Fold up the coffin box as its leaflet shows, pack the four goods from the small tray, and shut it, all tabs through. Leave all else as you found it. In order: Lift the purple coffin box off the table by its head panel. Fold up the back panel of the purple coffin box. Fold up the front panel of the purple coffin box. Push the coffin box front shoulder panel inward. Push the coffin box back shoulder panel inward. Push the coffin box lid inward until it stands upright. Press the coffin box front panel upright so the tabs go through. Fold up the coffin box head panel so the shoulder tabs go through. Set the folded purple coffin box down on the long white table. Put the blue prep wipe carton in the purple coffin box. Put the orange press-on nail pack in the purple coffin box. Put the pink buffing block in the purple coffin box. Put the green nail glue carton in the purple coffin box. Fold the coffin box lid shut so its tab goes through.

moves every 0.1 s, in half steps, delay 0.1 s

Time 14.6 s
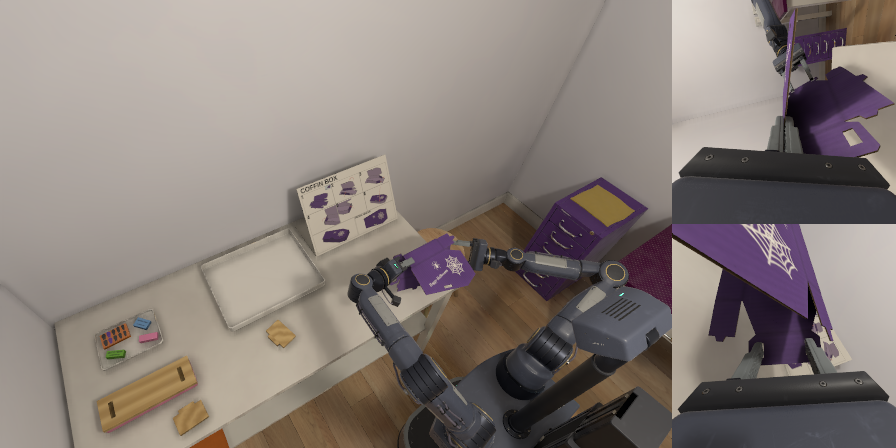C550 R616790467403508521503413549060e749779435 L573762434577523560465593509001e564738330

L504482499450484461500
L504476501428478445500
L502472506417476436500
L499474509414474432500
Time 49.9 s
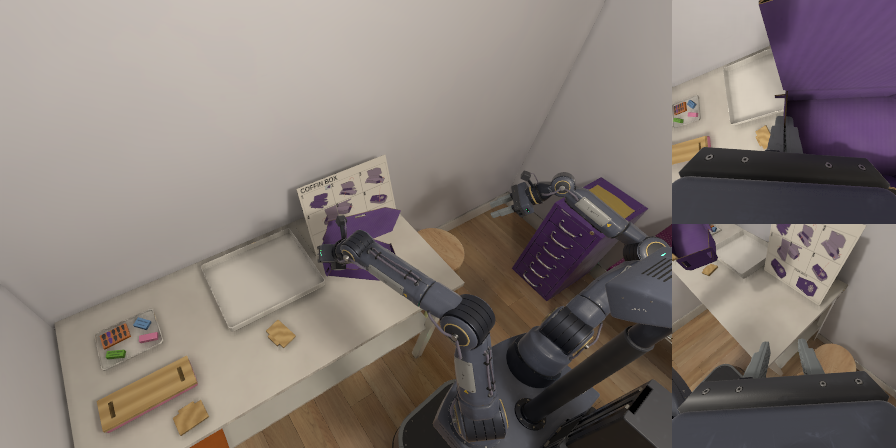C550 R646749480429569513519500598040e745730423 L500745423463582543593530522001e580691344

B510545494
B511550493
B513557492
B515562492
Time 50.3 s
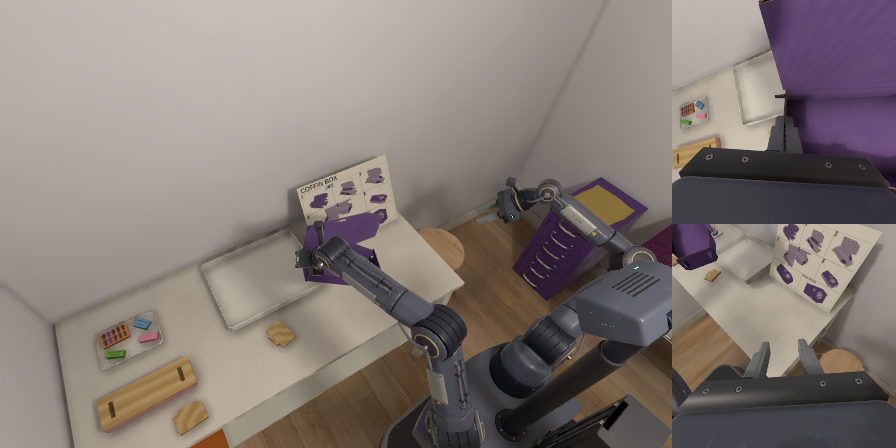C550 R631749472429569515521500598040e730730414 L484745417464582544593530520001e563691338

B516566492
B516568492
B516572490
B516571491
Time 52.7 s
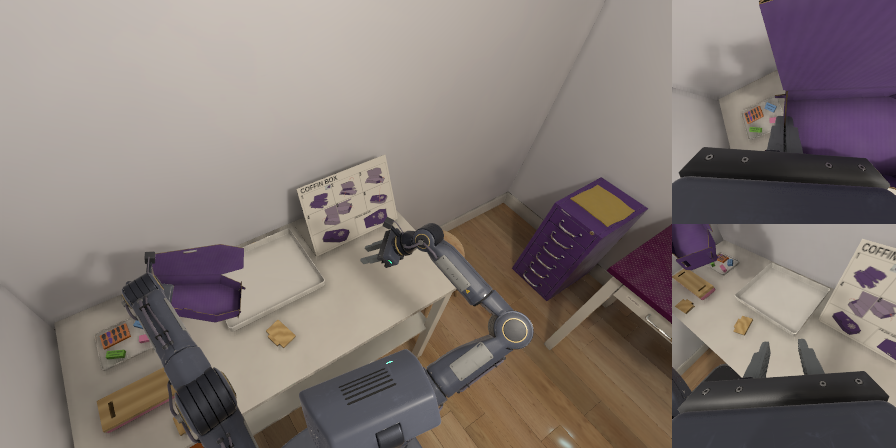C550 R533749430431569522531500595040e622730360 L381745390469582547595530510001e449691302

L511524488501500496500
L525550478500502494500
L536574466501504489500
L541586462500504487500
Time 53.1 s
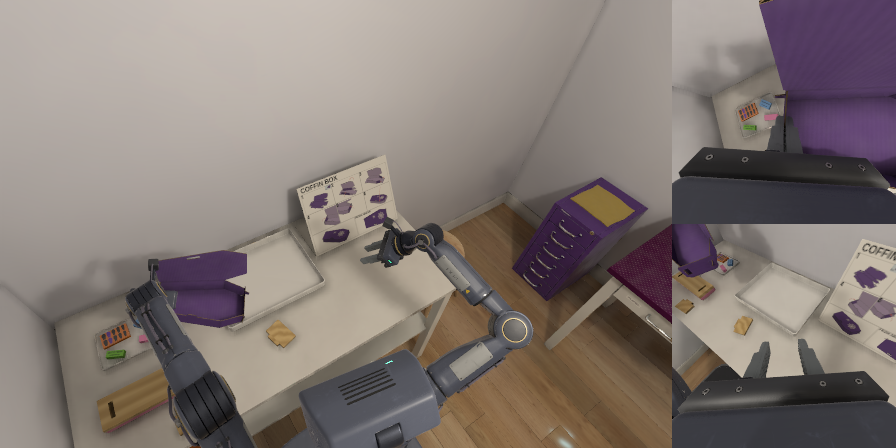C550 R533749430431569522531500595040e622730360 L384752388472583548596527510001e449690300

L544594459502504487500
L544592461502504487500
L546592459500504487500
L546594459500504485500
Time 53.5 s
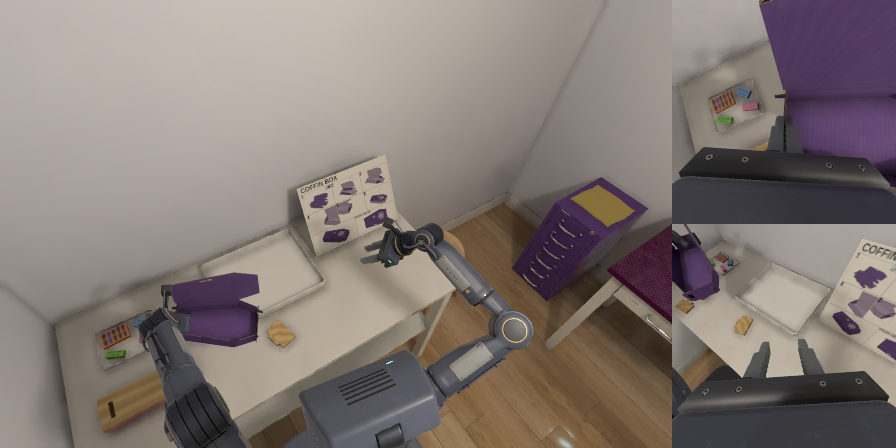C550 R533749429431569522531500595040e622730360 L393771380481585549598518507001e448689295

L544590461500504485500
L544592459500504485500
L544594461502504487500
L543594462502502487500
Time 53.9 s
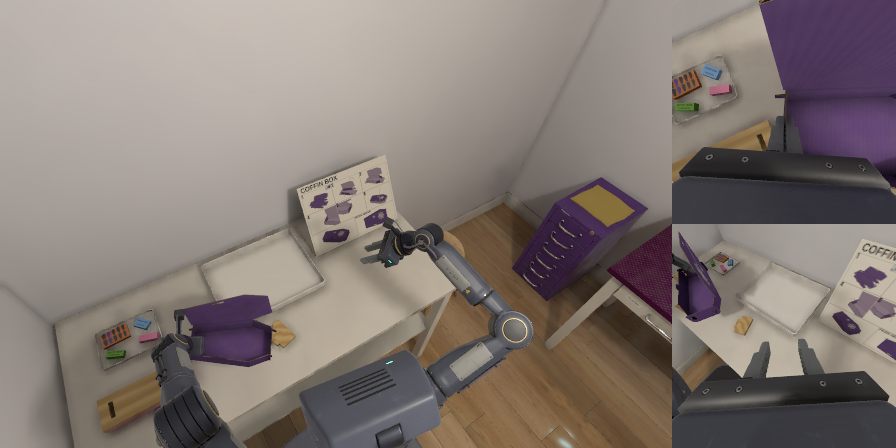C550 R533749430431569522531500595040e622730360 L402790373491586549600508504001e443690293

L537598465500502487500
L529596472499502490500
L519590481500502494500
L510574491
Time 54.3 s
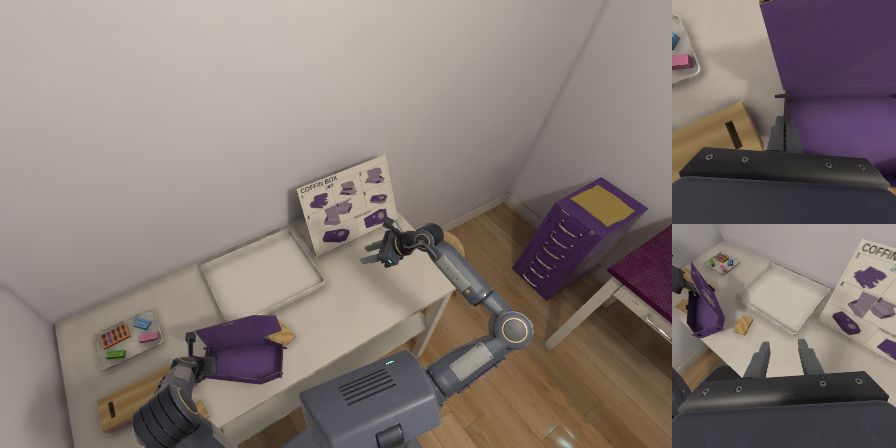C550 R533749430431569522531500595040e622730360 L409811367498587550600501503001e431695295

L503556495
L501538496500500500523
L499518498
hold
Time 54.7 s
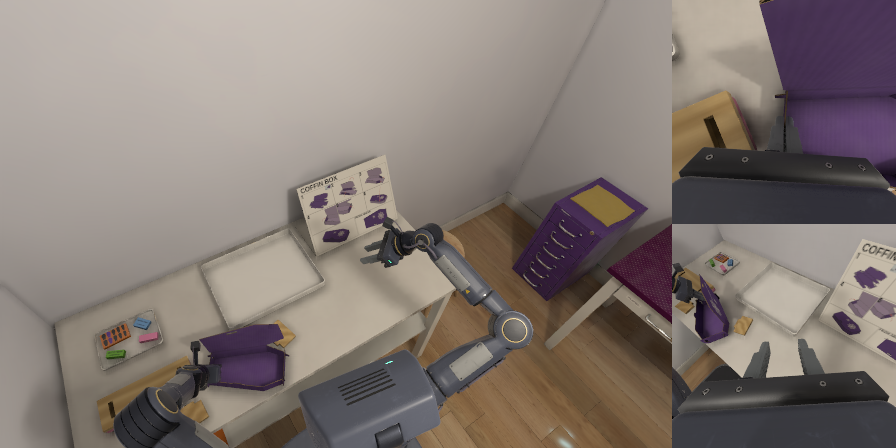C550 R533748429431569522531500595040e622730360 L410822366498587550600501503001e420704297

hold
hold
hold
hold
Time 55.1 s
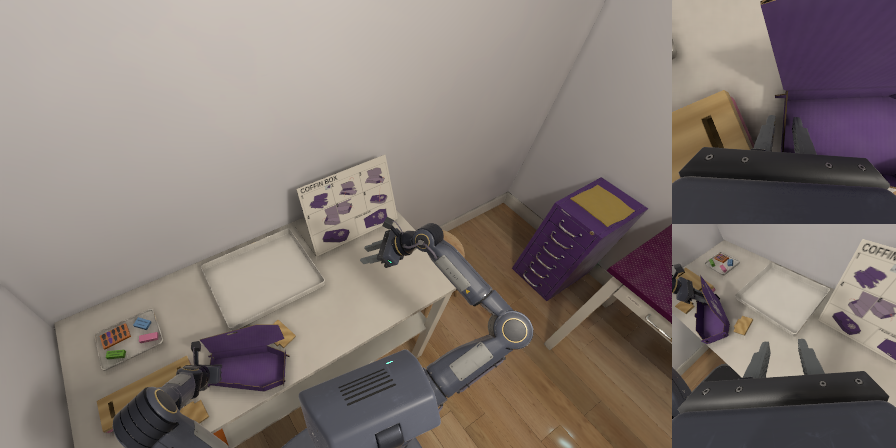C550 R533749429431569522531500595040e622730360 L410822366498587550600500503024e419704297

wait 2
L500474485
L494448475503500501500
L469434489509494501500
L433444514516486503524
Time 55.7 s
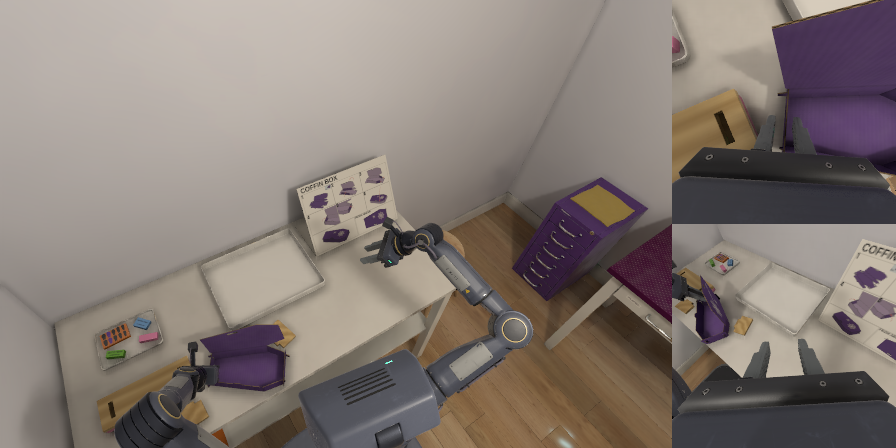C550 R533748429431569522531500595040e622730360 L409815363497586551600501503024e423700294

L402462541521478506500
L388478558526474509500
L383488570530472509500
L384488572530470509500
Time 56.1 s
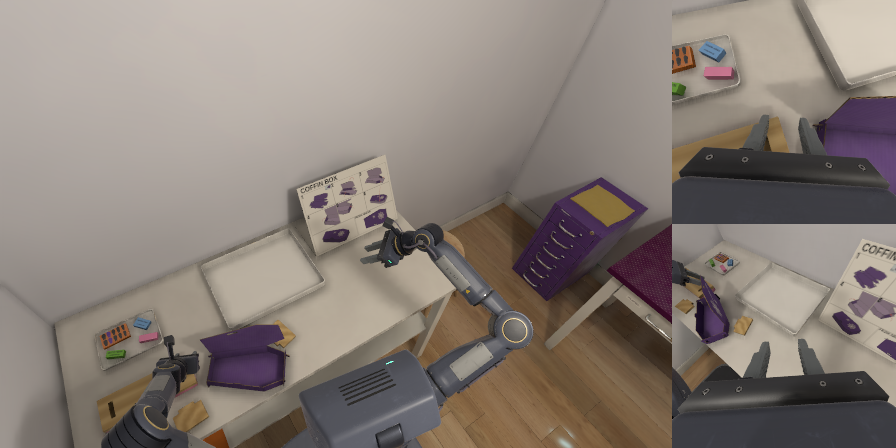C550 R533749430431569522531500595040e622730360 L389808373485577562598504519048e418702289

L388488572530468509500e417588488
L395490574528466508500e433586506
L415496562518456503500
L437502547505444496500
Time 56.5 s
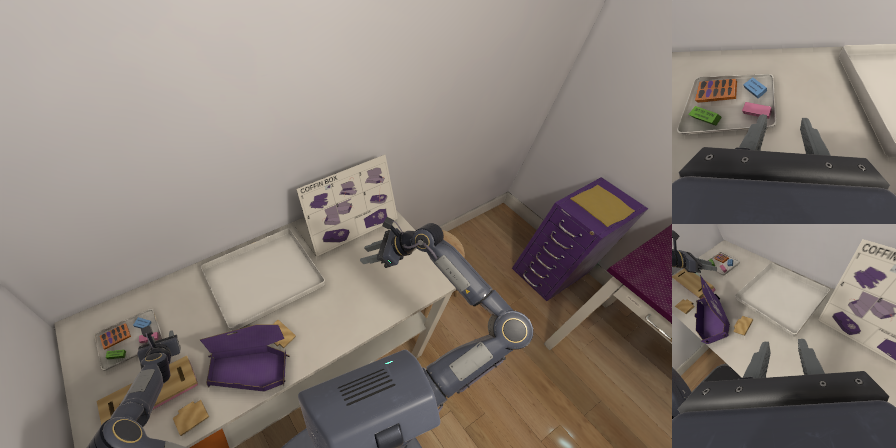C550 R533749429431569522531500595040e622730360 L366807388465563570591503542048e402719287

L453502538498438494500
L456504535496434493500
L460506533495434491500e526534590
L463508535495436491500
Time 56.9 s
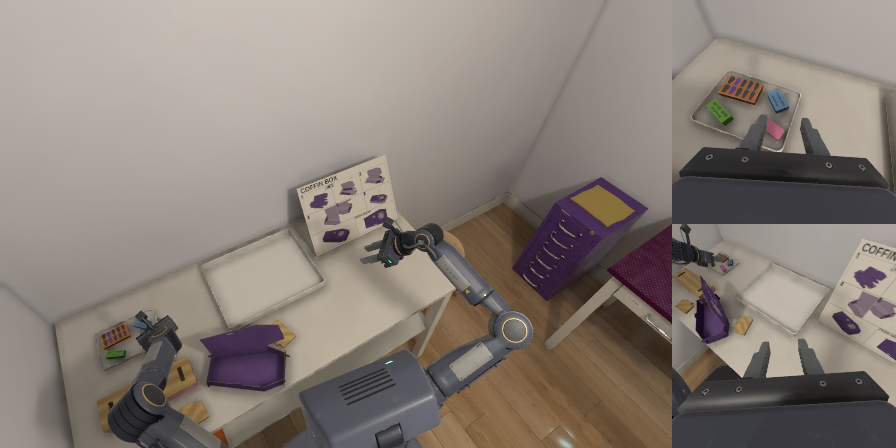C550 R533749430431569522531500595040e622730360 L356808396442566548564500577048e407721305

L468510531495440491500
L476506530496448493500
L488504516497468497500
L497502503499488498500
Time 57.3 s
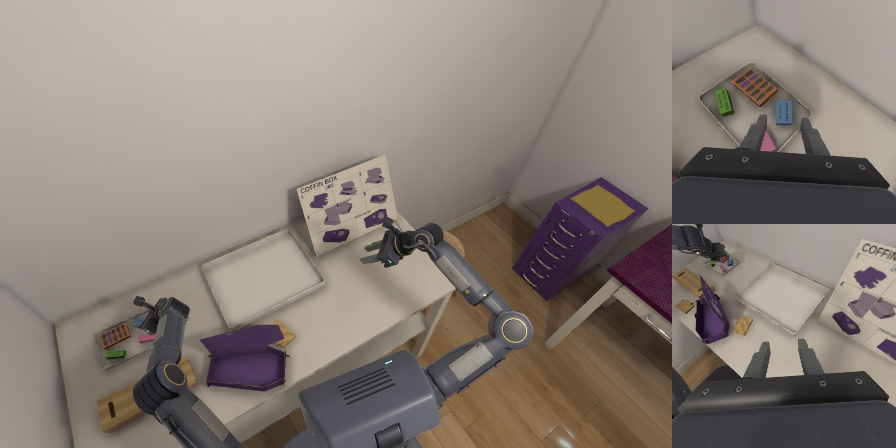C550 R533749430431569522531500595040e622730360 L349810402432571521529500596048e410733321

L499498498
hold
L498502501
L483522505501498502500
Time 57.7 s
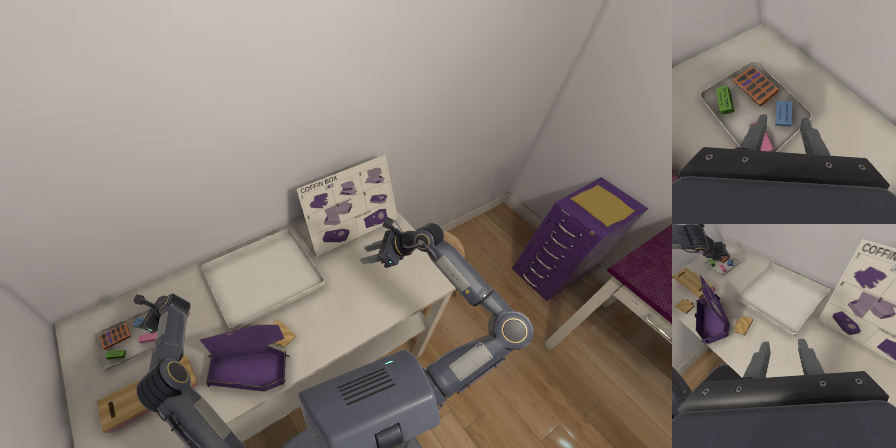C550 R533749429431569522531500595040e622730360 L349810402432571519527500596048e410735323

L465542509499496503500
L457554511
L461550508500498500500
L472538504
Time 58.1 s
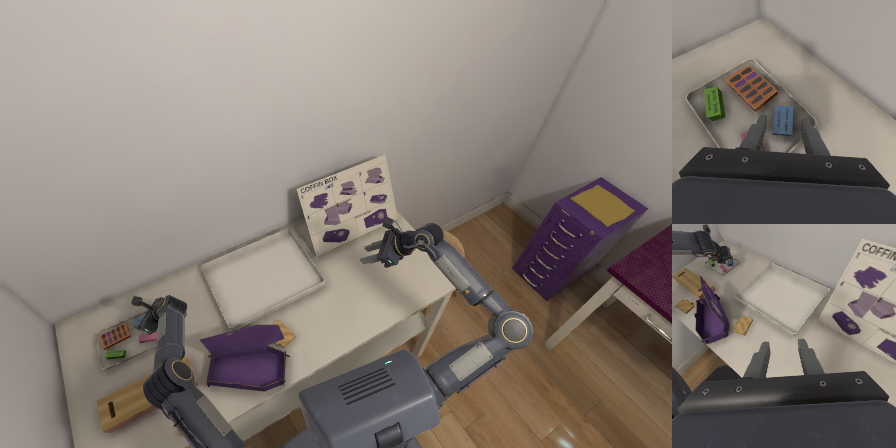C550 R533749430431569522531500595040e622730360 L342819405431571517525501597048e410744327

L482526503503500501478
L492512500
L496504499
L497500499500500500500
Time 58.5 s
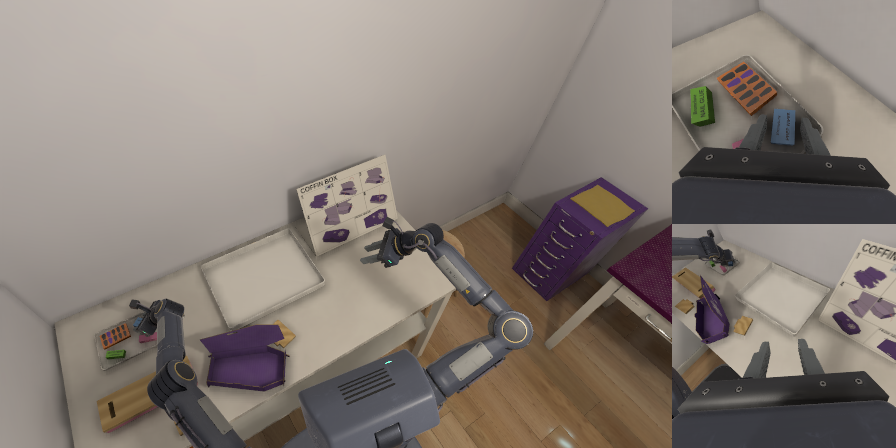C550 R533749430431569522531500595040e622730360 L339824405431570517525500597048e409752329

hold
hold
hold
hold
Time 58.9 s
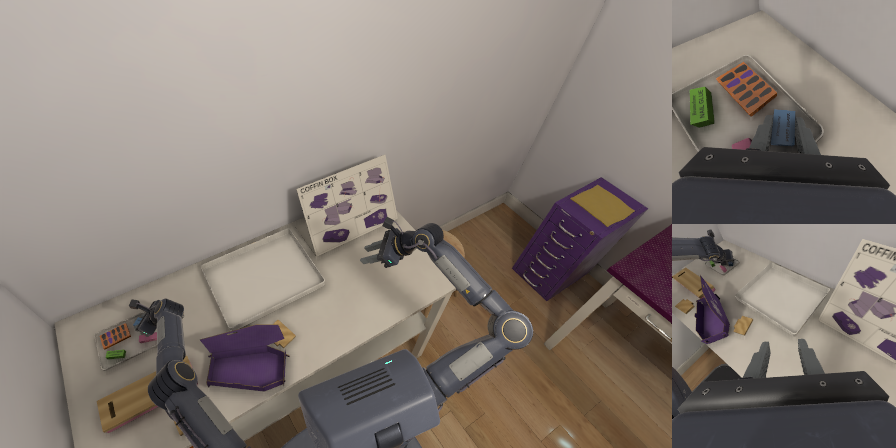C550 R533749430431569522531500595040e622730360 L339824406431570517525500597031e409752329

hold
L501470497500500500495
L506442494500502500500
L526434475500508500500
L546450452500516500500
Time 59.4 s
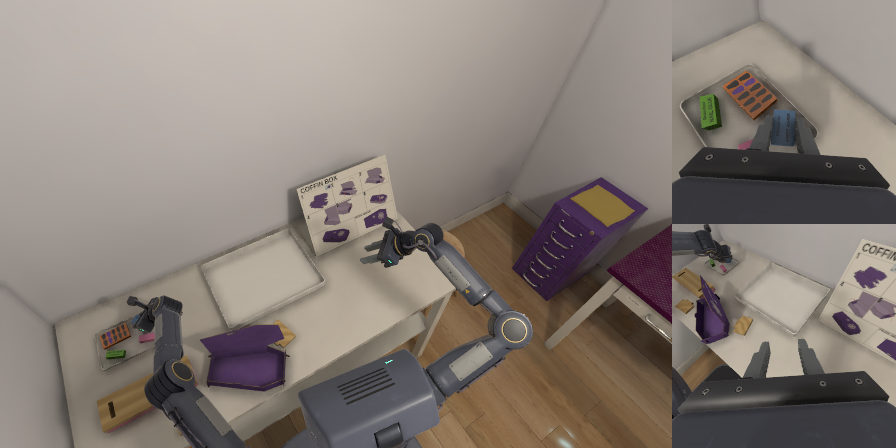C550 R533749430431569522531500595040e622730360 L340817405431570518526500597031e409748328

L561462433500524500500
L574476422499530498500
L582486414499534498500
L592490406499536498500
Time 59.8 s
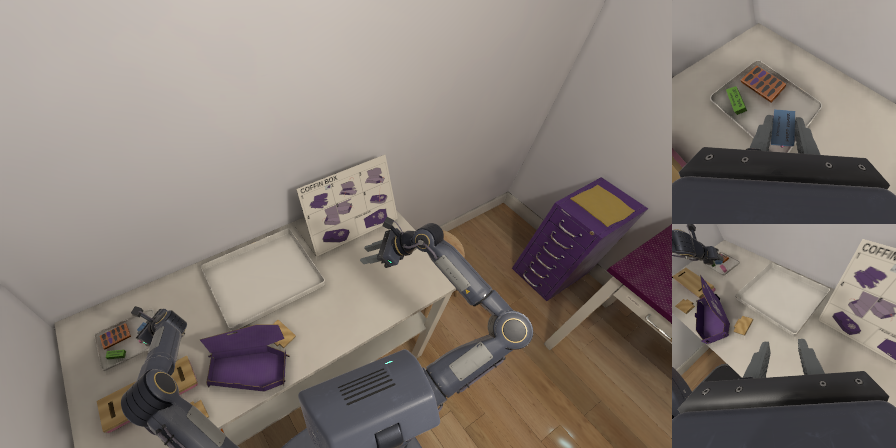C550 R533749429431569522531500595040e622730360 L353810392435570530543500590031e408727314

L598492403499538498500
L601492406499538498500
L606492415497538499500
L616494428497538499500
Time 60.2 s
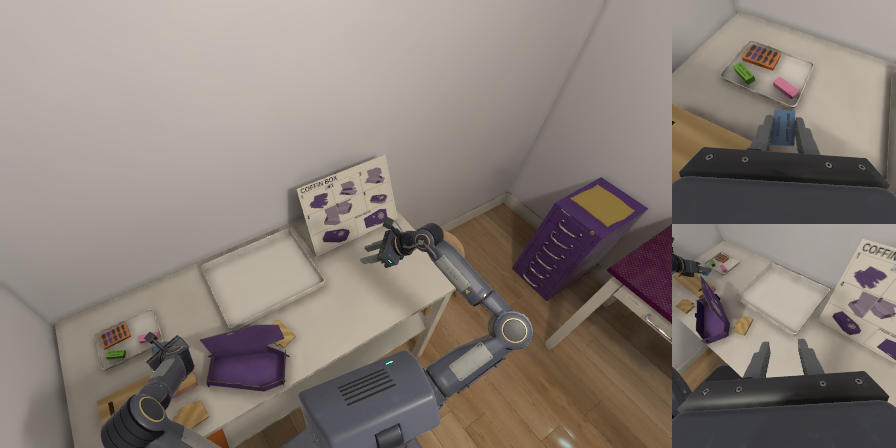C550 R533749429431569522531500595040e622730360 L373808373446570546565500576031e412710295

L626498446499538498500
L635500464500538500500
L637502483500538500500
L642504498499540498500
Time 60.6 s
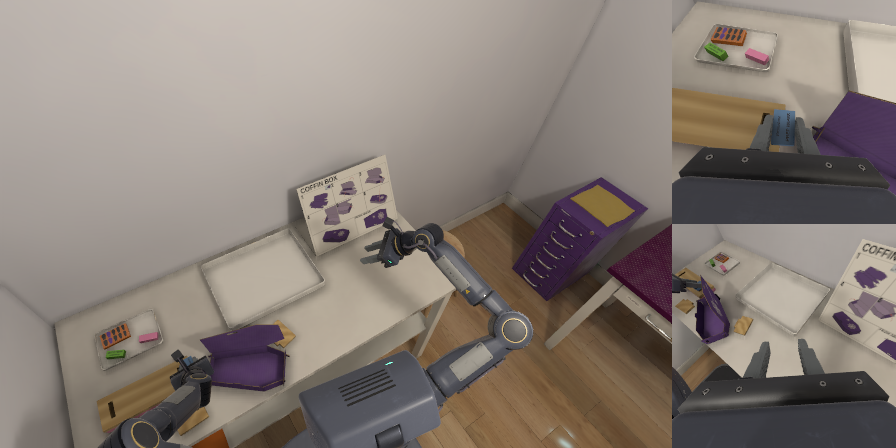C550 R533748429431569522531500595040e622730360 L399807363460570558583501556031e415704283

L643504508499540498500
L640504513500538500500
L640506513500538500500
L640506511501538497500
